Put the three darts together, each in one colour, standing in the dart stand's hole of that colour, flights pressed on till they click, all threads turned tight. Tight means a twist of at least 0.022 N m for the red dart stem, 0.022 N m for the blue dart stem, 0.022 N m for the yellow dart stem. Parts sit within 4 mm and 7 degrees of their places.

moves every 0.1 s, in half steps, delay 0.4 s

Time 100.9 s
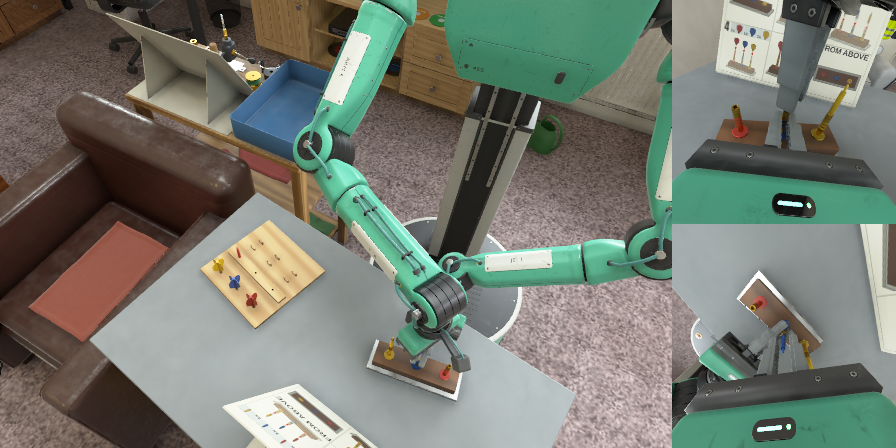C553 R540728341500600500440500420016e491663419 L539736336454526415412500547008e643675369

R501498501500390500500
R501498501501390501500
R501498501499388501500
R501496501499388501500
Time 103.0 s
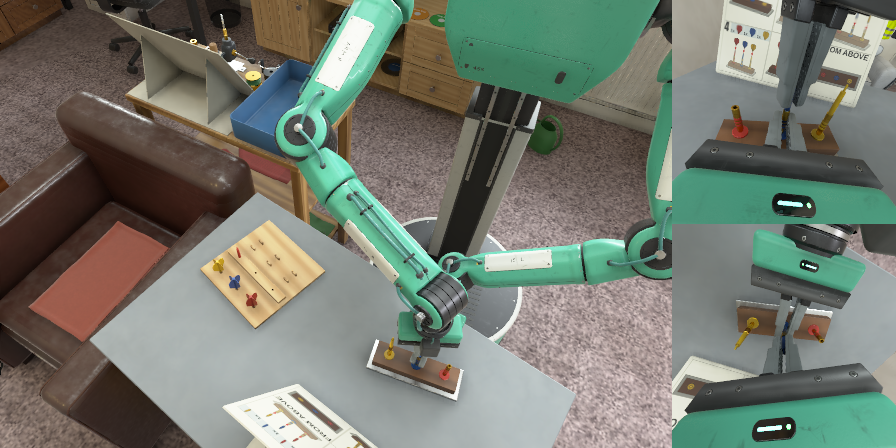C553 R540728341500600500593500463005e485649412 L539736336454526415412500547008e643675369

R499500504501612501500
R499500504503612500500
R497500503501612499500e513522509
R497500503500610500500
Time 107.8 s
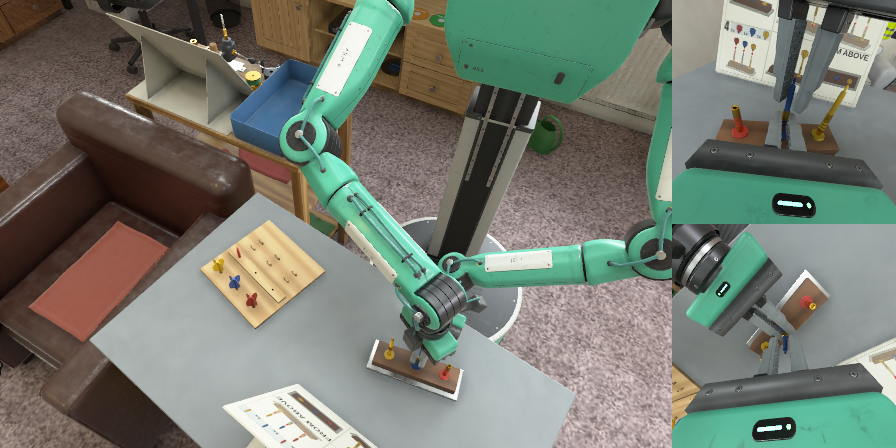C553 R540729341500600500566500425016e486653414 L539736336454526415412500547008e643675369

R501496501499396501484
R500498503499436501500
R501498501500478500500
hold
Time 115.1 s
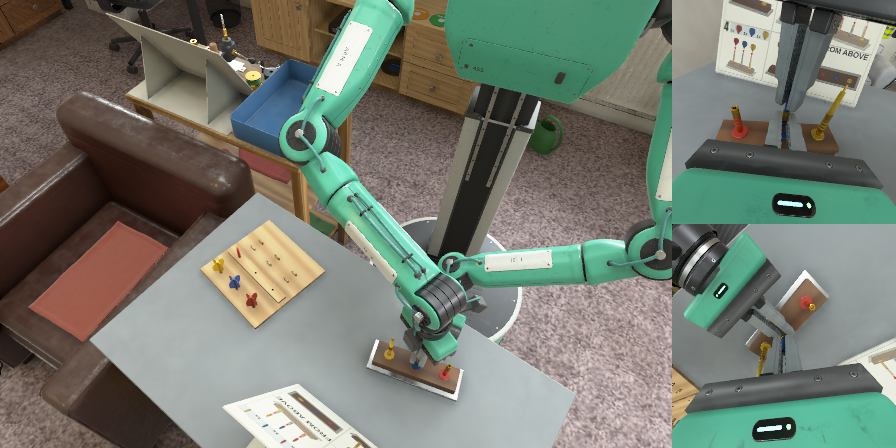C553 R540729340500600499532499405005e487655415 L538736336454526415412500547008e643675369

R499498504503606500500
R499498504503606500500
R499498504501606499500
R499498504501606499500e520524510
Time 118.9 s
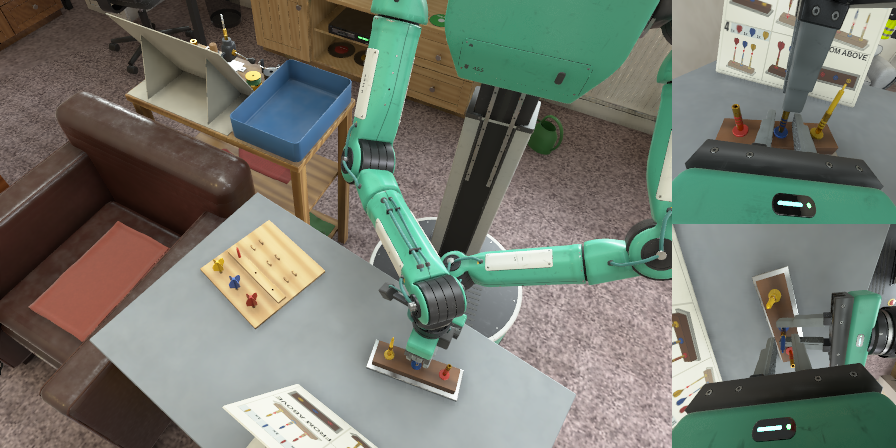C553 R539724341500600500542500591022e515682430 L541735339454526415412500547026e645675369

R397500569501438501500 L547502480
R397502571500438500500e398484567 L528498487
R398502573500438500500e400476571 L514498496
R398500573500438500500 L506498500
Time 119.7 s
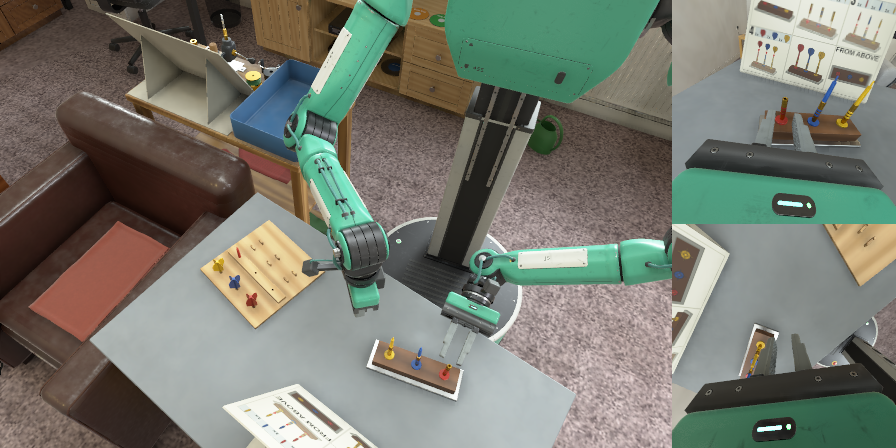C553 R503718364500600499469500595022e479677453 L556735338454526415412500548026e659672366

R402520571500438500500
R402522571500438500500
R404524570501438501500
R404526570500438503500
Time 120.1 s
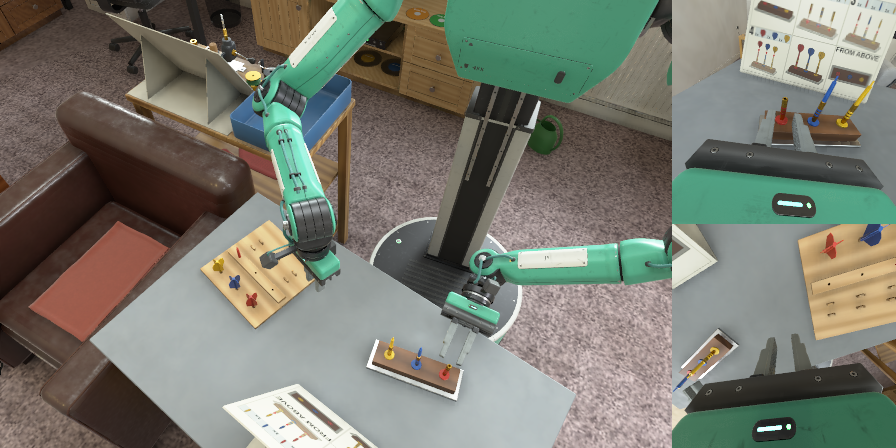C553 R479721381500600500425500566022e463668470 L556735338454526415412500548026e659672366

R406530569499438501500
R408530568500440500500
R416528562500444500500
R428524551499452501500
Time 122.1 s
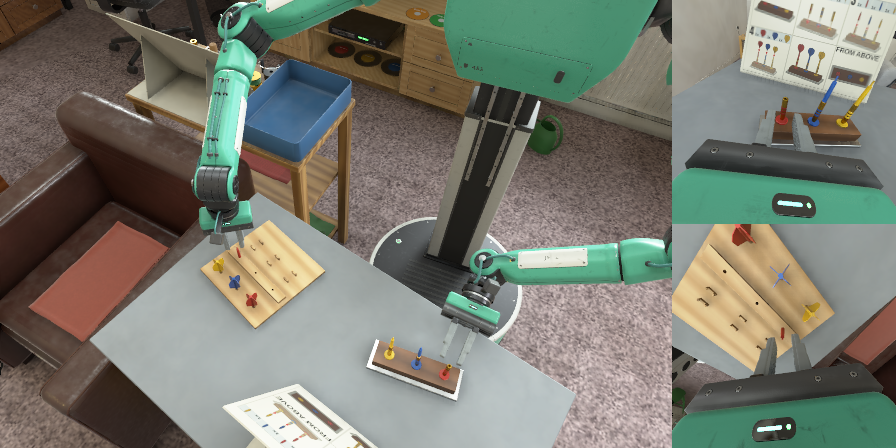C553 R437734410500600500402500481022e447647497 L556735338454526415412500547026e659672366

R503528500
R503516500
hold
hold
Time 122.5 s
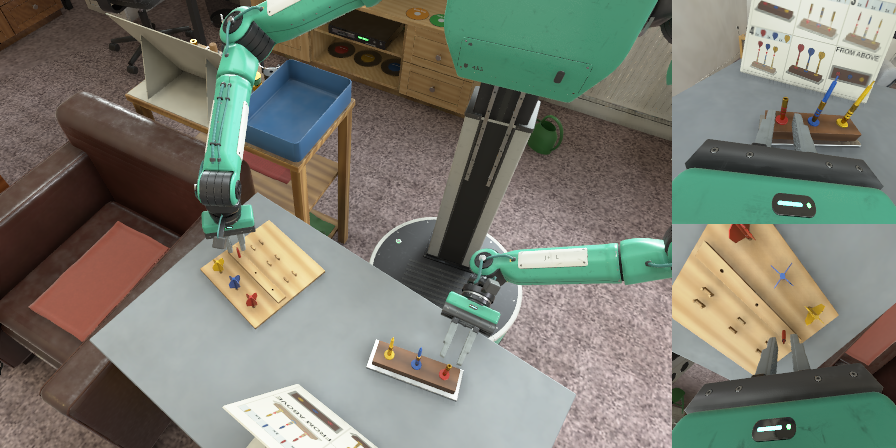C553 R438739410500600501402500480019e448649495 L556735338454526415412500547026e659672366

hold
hold
R502500504499502501500
R500504506
R502506504
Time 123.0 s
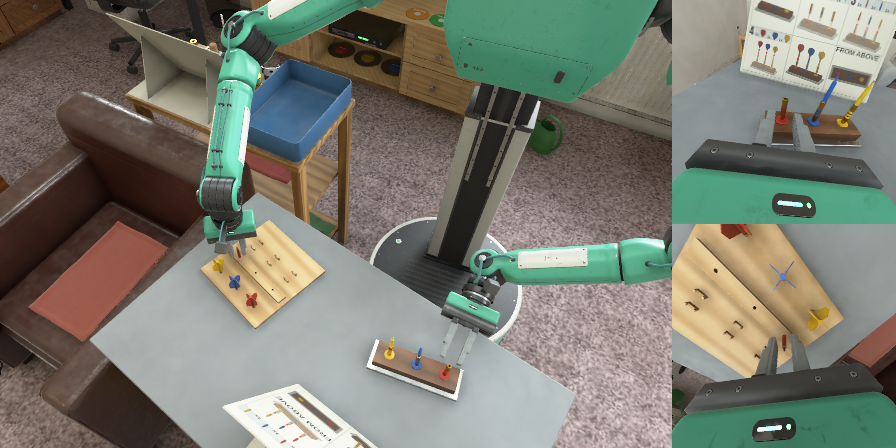C553 R438742410500600501402500480019e449650495 L556735338454526415412500547026e659672366

R503506503
hold
hold
R501498501499500499481
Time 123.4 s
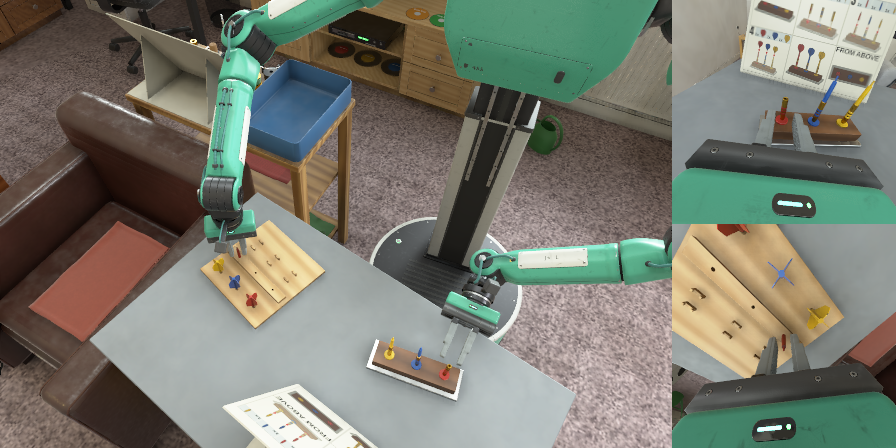C553 R437743411499600500402499481019e449650495 L556735338454526415412500547026e659672366

hold
hold
hold
hold
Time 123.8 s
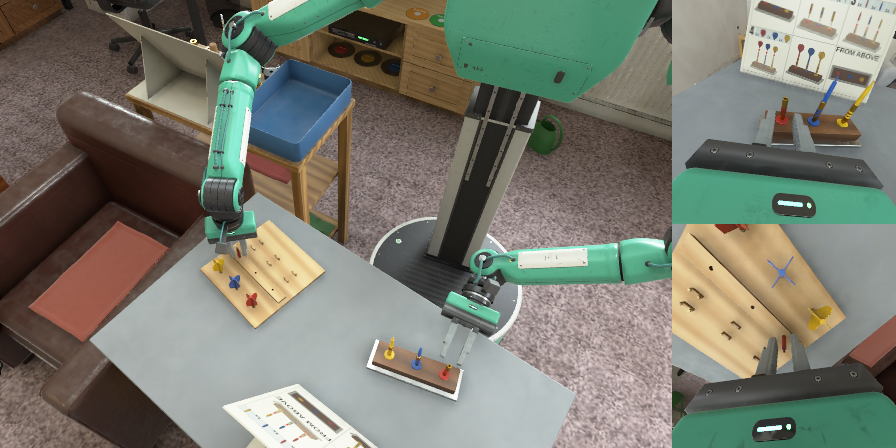C553 R438744411500600500402500481007e449650495 L556735338454526415412500547026e659672366

R503494500
R503488500
R501484501
R503482503
R504480501
R504480501
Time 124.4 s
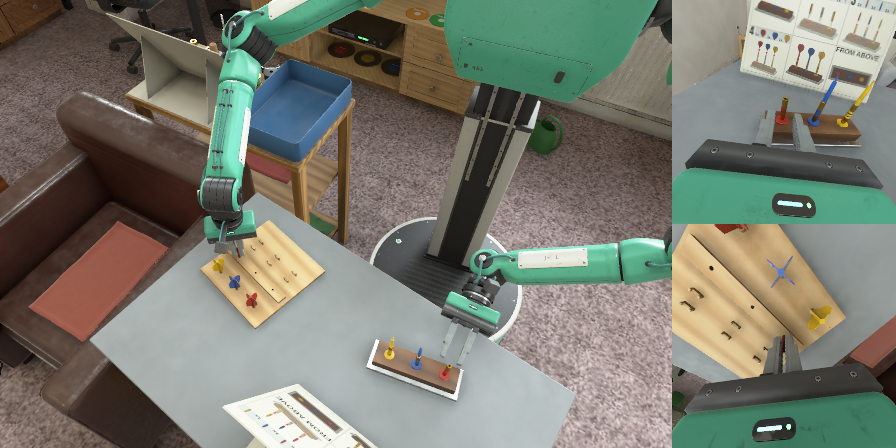C553 R437743411500600500402500481005e449650495 L556735338454526415412500547026e659672366

R501486501
R501492501
hold
hold
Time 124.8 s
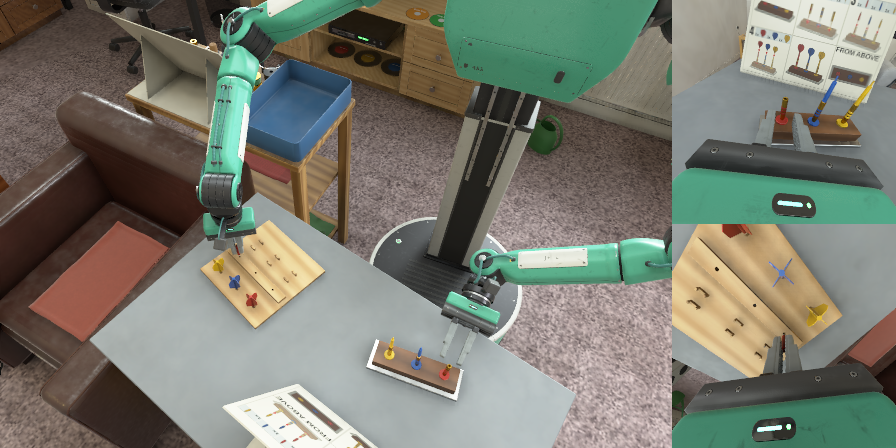C553 R438740411500600499402500481005e448648496 L556735338454526415412500547026e659672366

hold
R501480501
R507458498500496500500
R529440483500482500500
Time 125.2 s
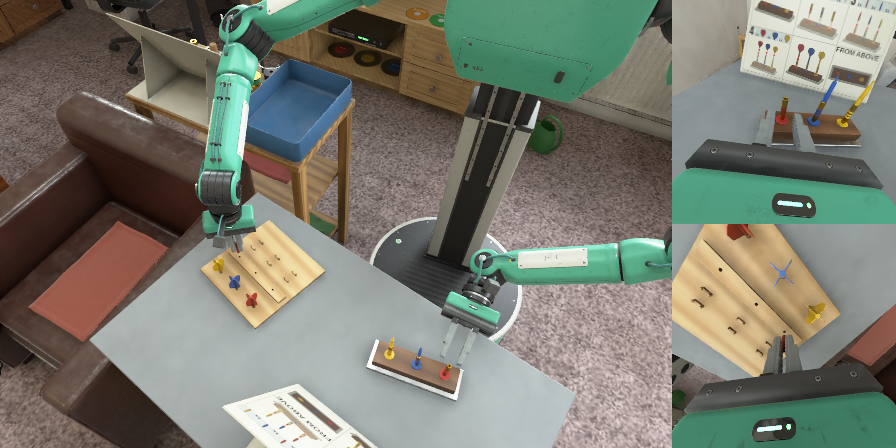C553 R438738411500600500402500481005e448648497 L556735338454526415412500547026e659672366

R556436467501464501500
R585452449500446503500 L503500500
R604472437500434500500
R613482429500428500500
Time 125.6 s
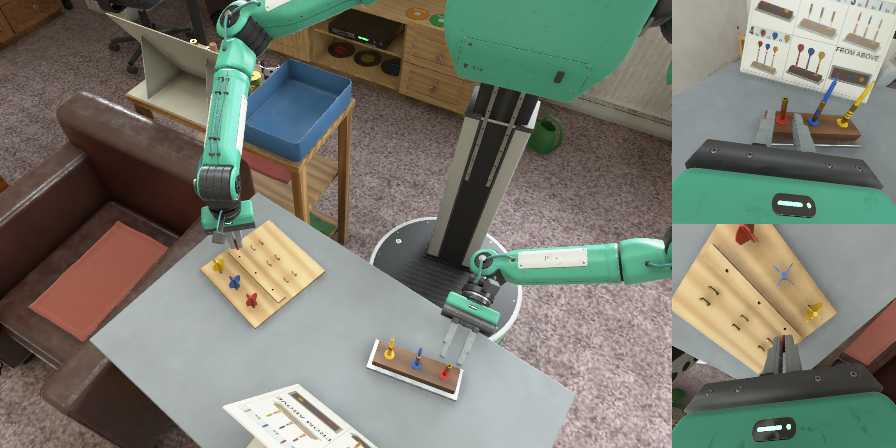C553 R441729408500600499404500472005e446645497 L556735338454526415412500547026e659672366

R613484429501426501500
R612484431501426501500
R613484429500426500500
R615484431497428500500
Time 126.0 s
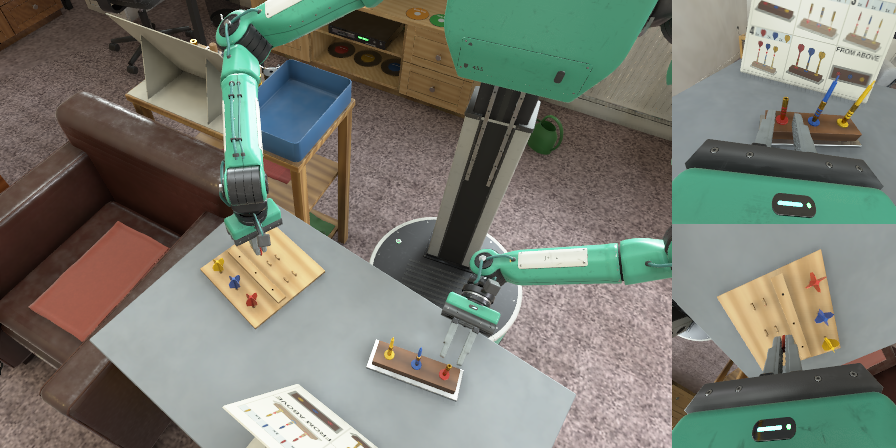C553 R460724396500600500424500435005e448649487 L556735338454526415412500547026e659672366

R613484432499428501500
R612484431500428500500
R612484431500428500500
R612484431500426500500
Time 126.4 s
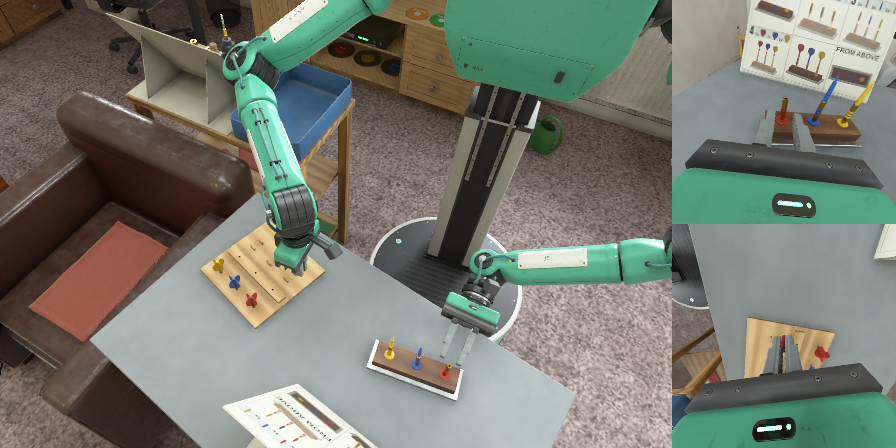C553 R484721381500600500471500404005e453656468 L556735338454526415412500547026e659672366

R612484431499426501500
R612484431499426501500
R613482432500426500500
R611472432499426499500
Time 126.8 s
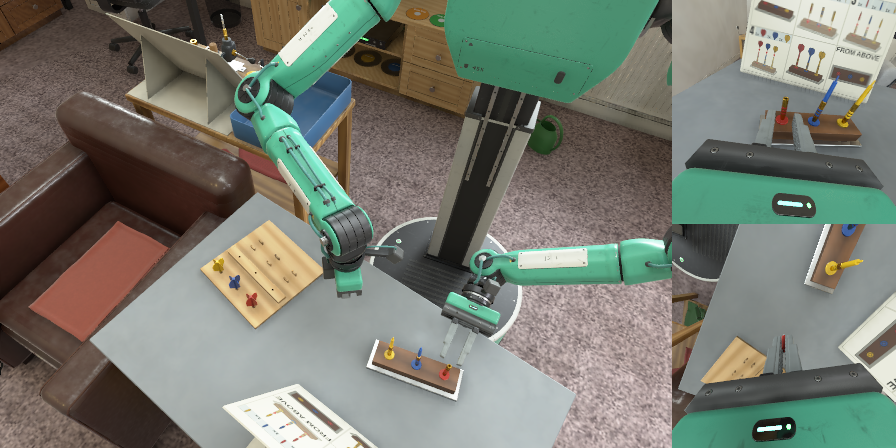C553 R508718366500600500526500403005e463659446 L556735338454526415412500547026e659672366

R605464436499424499500
R597466442499420501500
R586480448499418501500
R564524461499426499500
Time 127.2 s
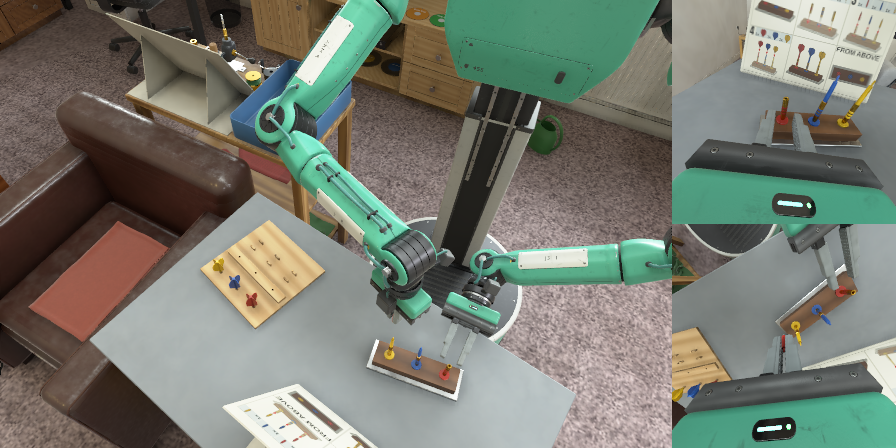C553 R532714350500600500573500432005e477656424 L556735338454526415412500547026e659672366

R544566475499436499500
R523566486499456499500
R510542495499474499500
R501520501499488499500
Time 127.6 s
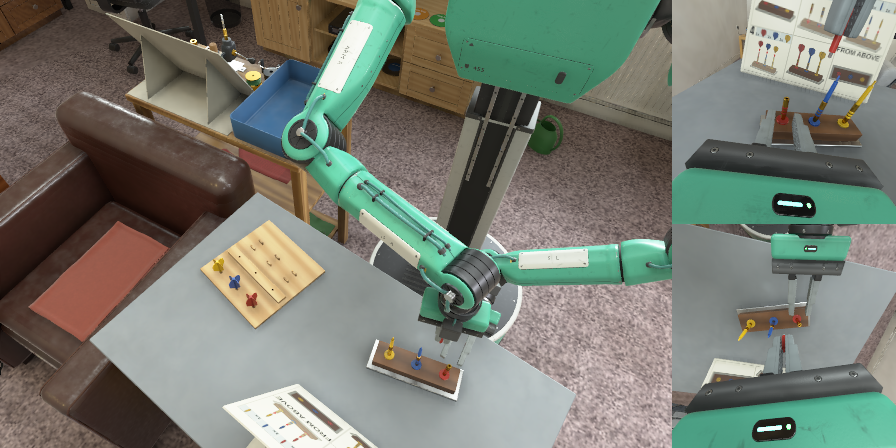C553 R551712339499600501599501484005e491651409 L557735338454526415412500547026e659672366

R500506503
R499500501499500501500
hold
hold
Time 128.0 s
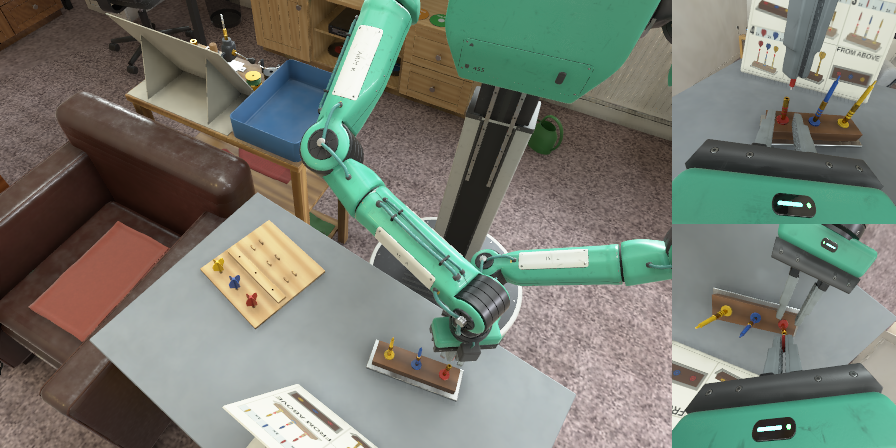C553 R554723336500600500600500508005e496653408 L557735338454526415412500547026e659672366

hold
hold
R499498504
R498498506
R498498506
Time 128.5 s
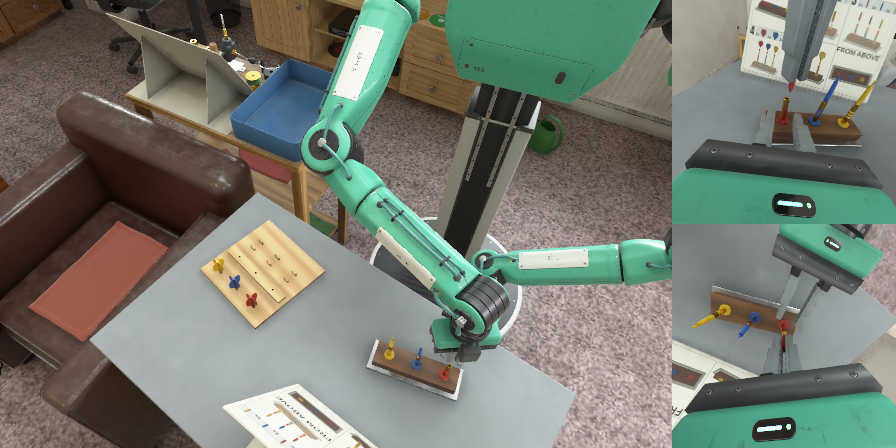C553 R554723336500600500600500508005e496653408 L557735338454526415412500547026e659672366

hold
hold
R501508499 L495500493
R502516494 L490502484
R501514496 L489502477
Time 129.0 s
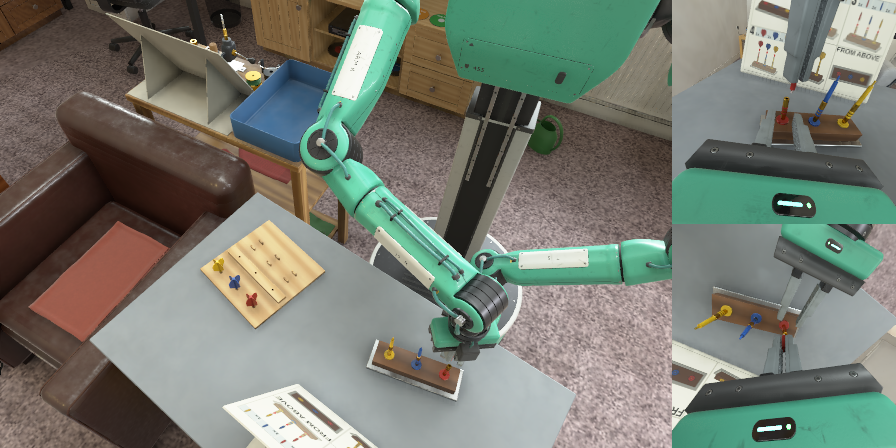C553 R554723337500600500600500508005e496653408 L557735338454526415412500547026e659672366

R500508500 L487500475500500500497
R499504501 L487498478
R500502503 L489496485
R500502503 L494496492
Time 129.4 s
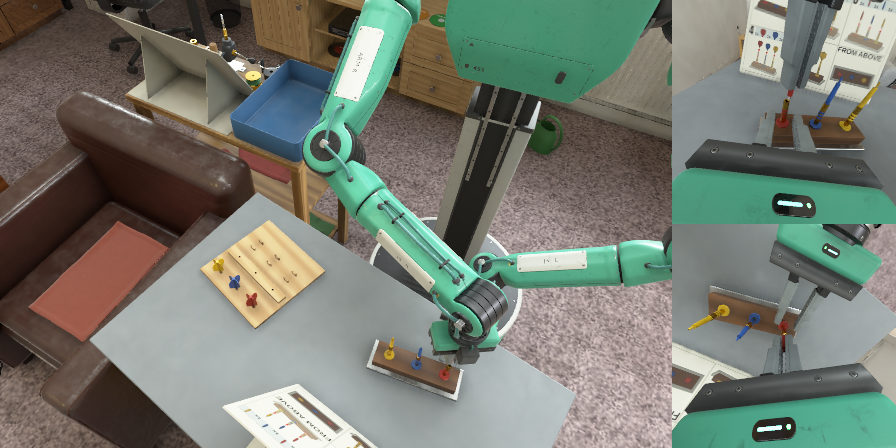C553 R554726336500600500600500508005e498654408 L555736335454526415412500547026e657672366

R500504503 L499498499
R499502501
R497502503
R496502502
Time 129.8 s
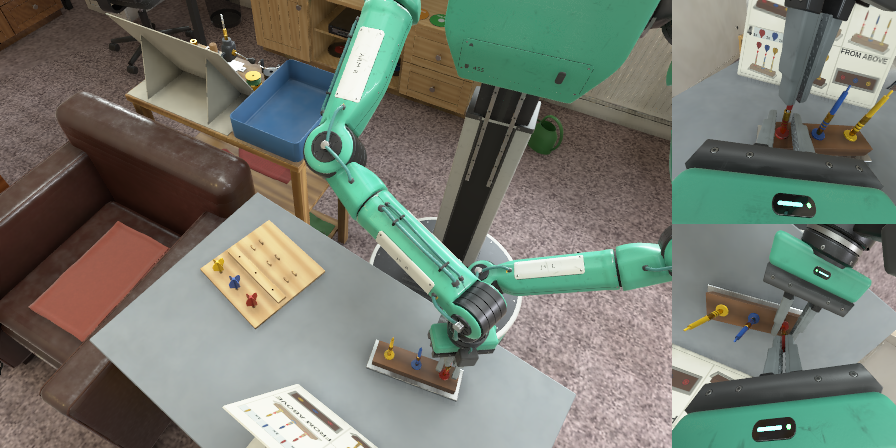C553 R554727336500600500600500508005e498654408 L553736331454526415412500547023e655671365

hold
hold
hold
L499498501500500500477
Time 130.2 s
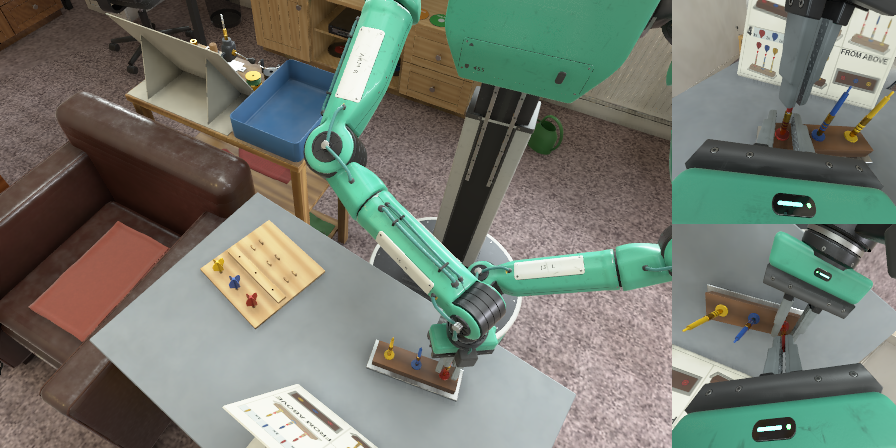C553 R554727335500600500600500508005e498654408 L553736331454526415412500547023e655671365

hold
hold
hold
hold
R497502503
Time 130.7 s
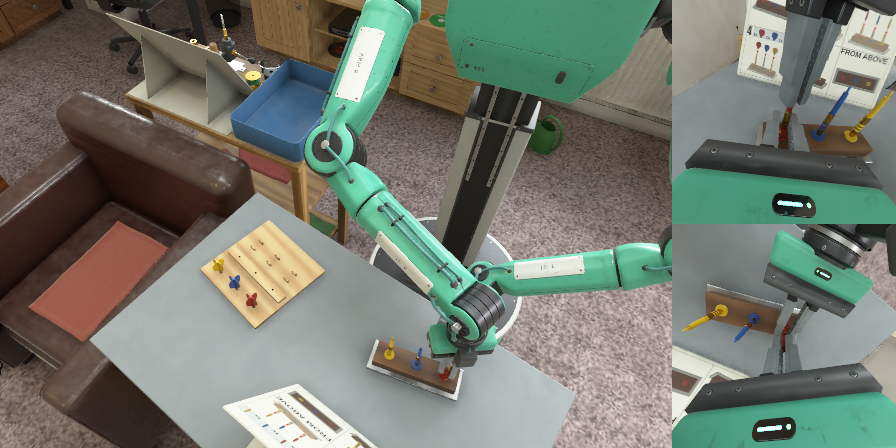C553 R554727335500600500600500508005e498654408 L552736331454526415412500548008e655672365

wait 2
R497500503500544500500
R497500503501590499500
R497500503501608499500
R497500503500608500500
R496500504501608501500e513520509
R496500504503610500500
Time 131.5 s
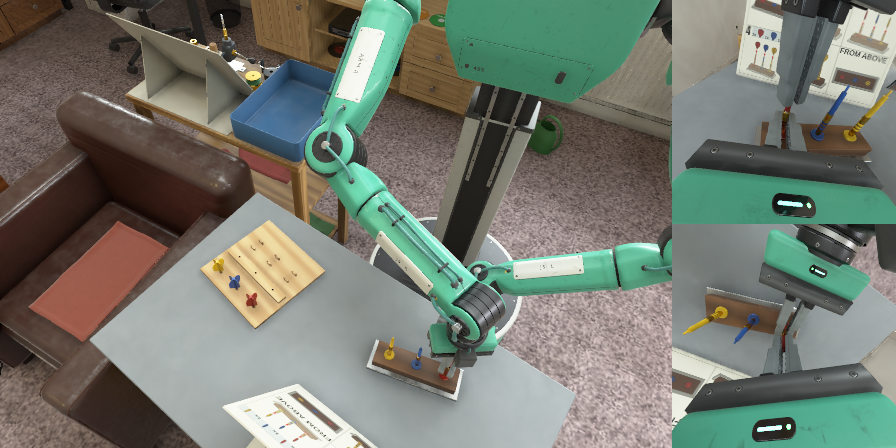C553 R554727335500600500597500476005e499656409 L552736331454526415412500548008e655672365

R496500504500610500500
R496500504501608501500
R496500504503610500500
R496500504503610500500
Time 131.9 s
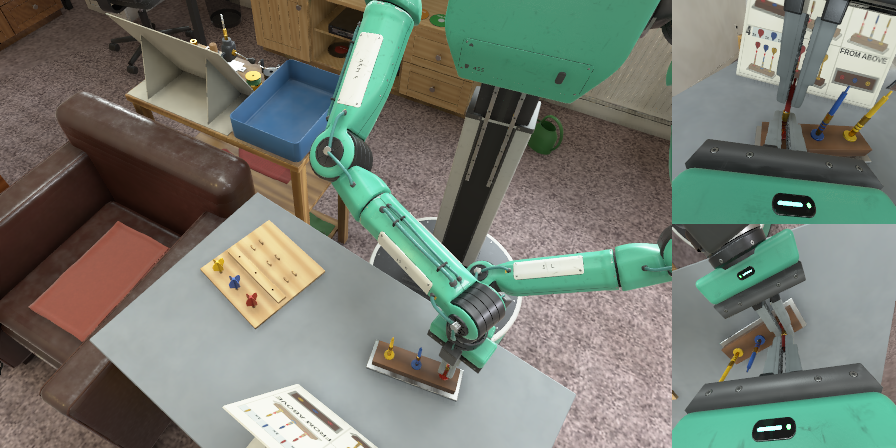C553 R554727335500600500558500419005e501662412 L552736331454526415412500548008e655672365

R496500504503608500500
R496502504503610500500
R496502504503610500500
R496500504503608500500
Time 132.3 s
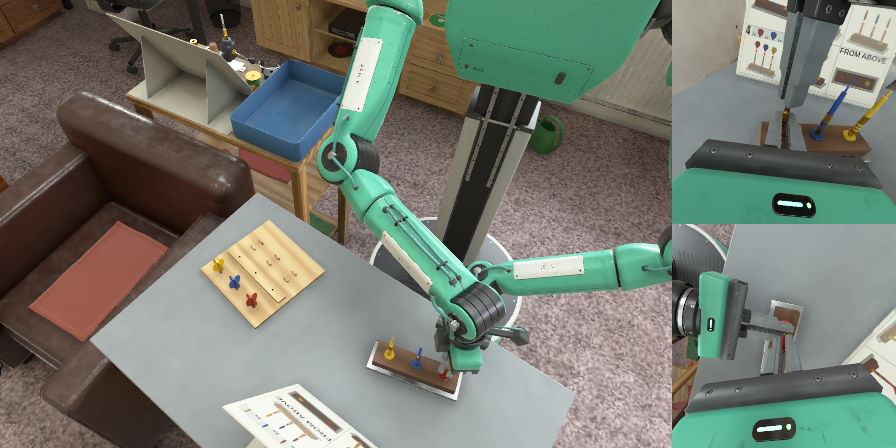C553 R554727335500600499481499402005e506668415 L552736331454526415412500548008e655672365

R496502504503608500500
R496502504503610500500
R496502504501610499500e533516511
R496502504501608499500
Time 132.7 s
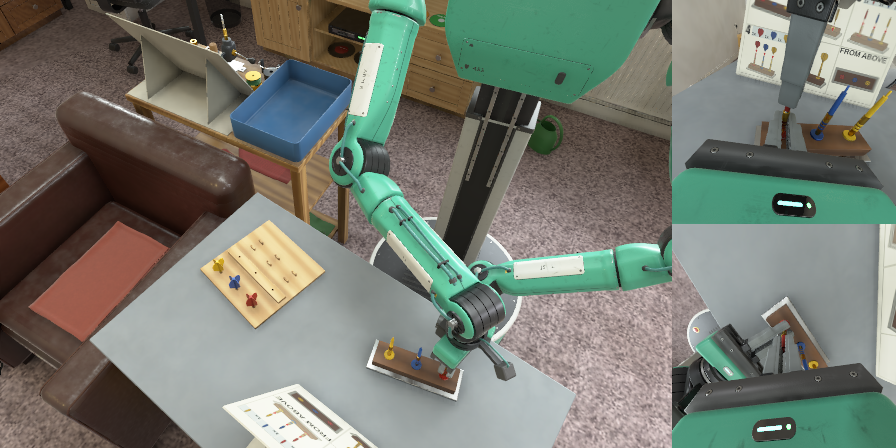C553 R554727335500600499416500446005e512673419 L552736331454526415412500548008e655672365

R496502504503608500500 L503498500
R496502504503610500500
R496502504500610500500
R496502504500610500500
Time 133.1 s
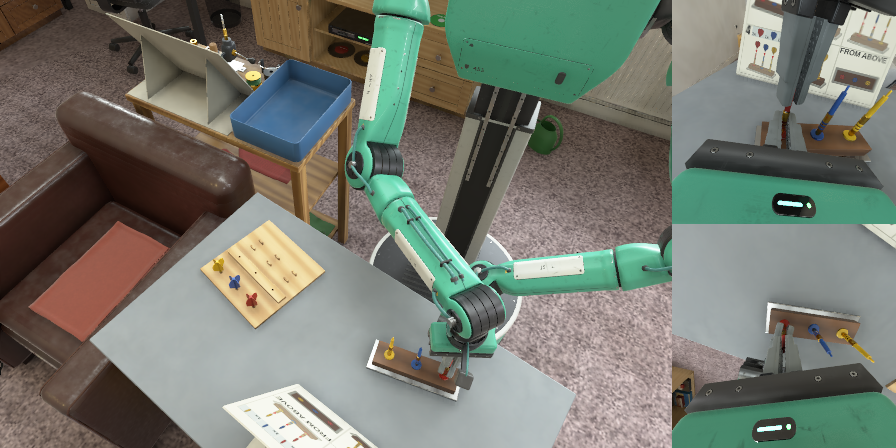C553 R554727335500600499406501533005e520678422 L552736331454526415412500548008e655671365

R493502505501610501500
R493502505503608500500e530502502
R493502505503608500500e511500499
R495502503501602501511e503498497
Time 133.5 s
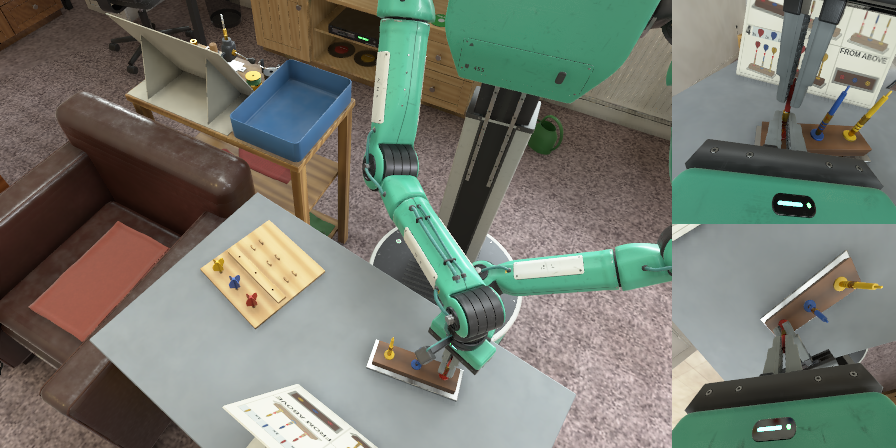C553 R554727335500600499450501587005e530681425 L552736331454526415412500548008e655672365

R496502504501564501500
hold
R500498503500504500500
R499498501499492501500
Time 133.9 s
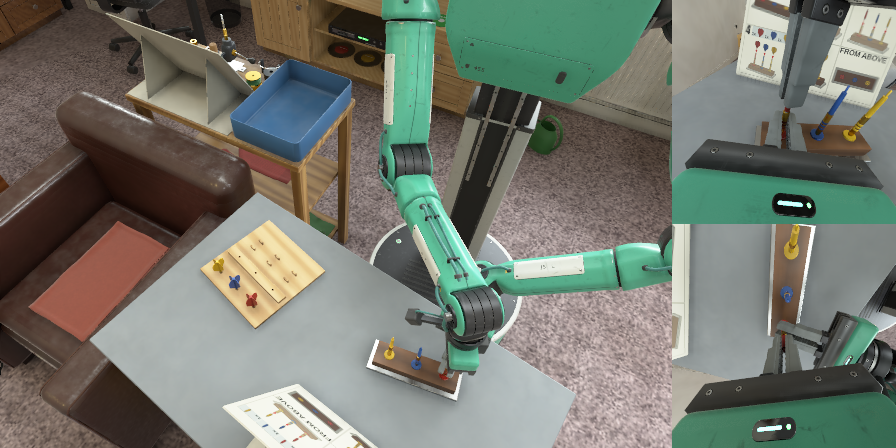C553 R554727335501600500528500596005e535682426 L552736331454526415412500548008e655672365

R499498501499454501500
R499496501500412500500e454488486
R500496503500392500500
R500498503500388500500
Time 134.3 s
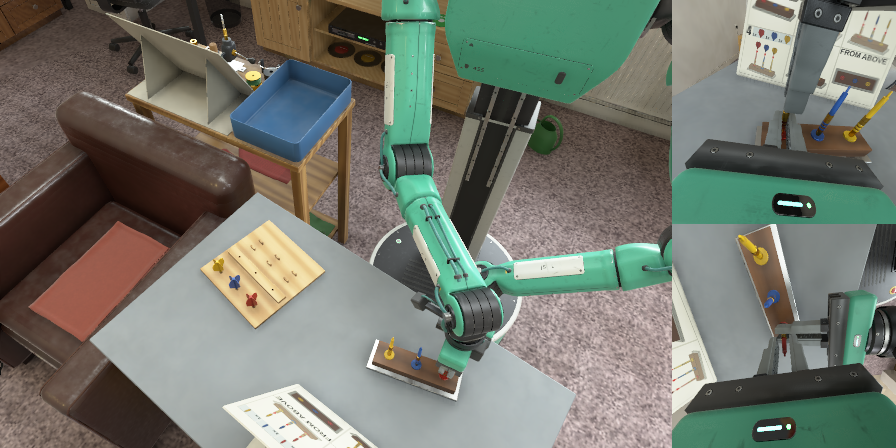C553 R554728335500600500544500590016e535682426 L553736331454526415412500548008e655672365

R500498503500388500500
R499498501500390500500
R500498503500390500500e455476479
R500498503500390500500
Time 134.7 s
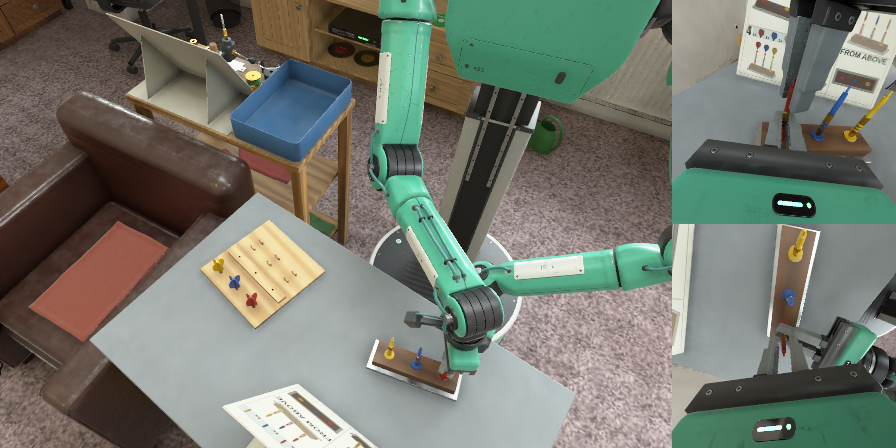C553 R554728335500600500482500598016e526680424 L553736331454526415412500548008e655672365

R501496501500388500500
R501498501500388500500
R500498503499388501500
R500498503499390501500
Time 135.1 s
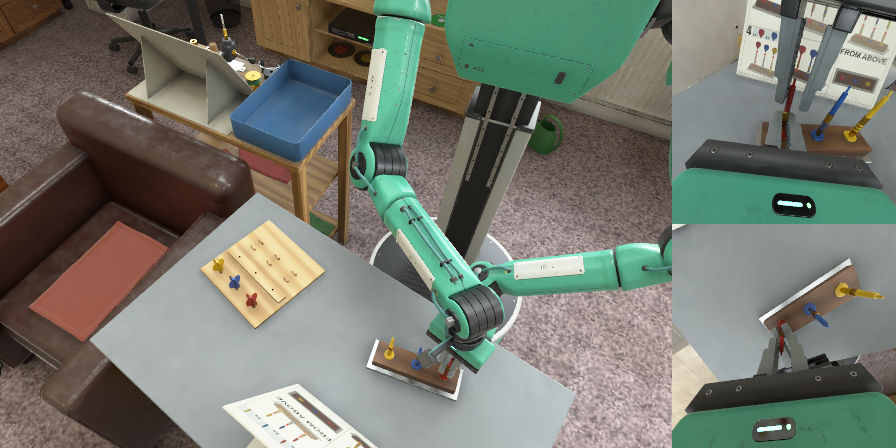C553 R553728335500600500415500553016e516676420 L553736331454526415412500548008e655672365

R499496501500390500500
R499498501500390500500e473466479
R501498501500388500500
R500498503500388500500
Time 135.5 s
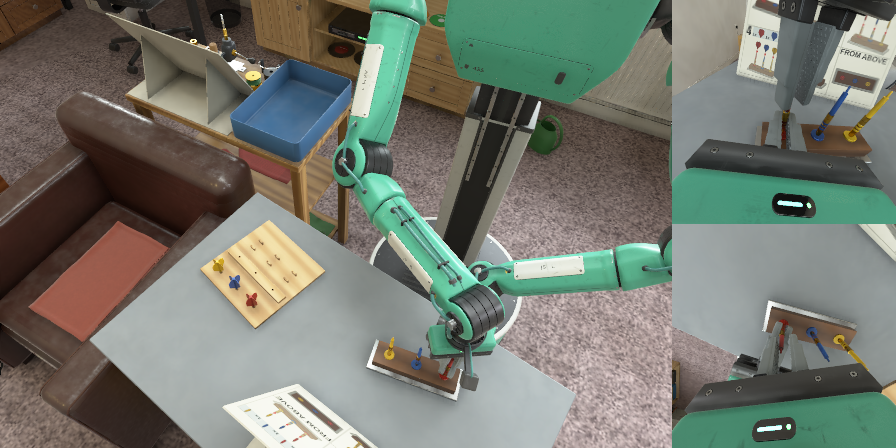C553 R554728335499600500407499462016e509670417 L553736331454526415412500548008e655672365

R500496503499390501500
R501496501499390501500
R501498501500388500500
R500498503500388500500
